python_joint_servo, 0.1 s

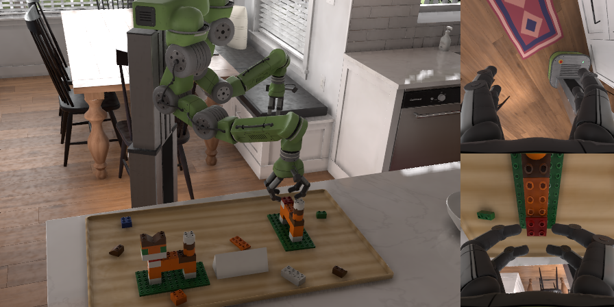R joints 23 -25 86 48 126 144 -105, 442 -339 96, -1 5 -100, -90 -44 -1, 43, tips 19 -30 131, 18 29 131, -18 22 129, -18 -22 129. L joints 40 -39 71 82 65 -153 114, 316 397 73, 0 0 -100, 0 -100 0, 126, tips 18 74 147, 18 -74 147, -18 -74 147, -18 74 147. Torso joints 812. Base. Camera 529 -1779 982, -17 87 -46, 98 20 3
right.servo_j([0.402, -0.435, 1.504, 0.835, 2.201, 2.505, -1.832])
right.gripper.move(0.043)
right.move_thumb(0.019, -0.030, 0.131)
right.move_index(0.018, 0.029, 0.131)
right.move_middle(-0.018, 0.022, 0.129)
right.move_ring(-0.018, -0.022, 0.129)
left.servo_j([0.704, -0.672, 1.239, 1.437, 1.127, -2.674, 1.994])
left.gripper.move(0.126)
left.move_thumb(0.018, 0.074, 0.147)
left.move_index(0.018, -0.074, 0.147)
left.move_middle(-0.018, -0.074, 0.147)
left.move_ring(-0.018, 0.074, 0.147)
torso.move(0.812)
base.move(0.000, 0.000, 0.000)

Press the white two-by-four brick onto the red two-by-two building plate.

right.servo_j([0.402, -0.434, 1.516, 0.826, 2.193, 2.516, -1.840])
right.gripper.move(0.054)
right.move_thumb(0.019, -0.034, 0.134)
right.move_index(0.018, 0.035, 0.135)
right.move_middle(-0.018, 0.034, 0.133)
right.move_ring(-0.018, -0.034, 0.133)
left.servo_j([0.703, -0.671, 1.238, 1.436, 1.126, -2.674, 1.993])
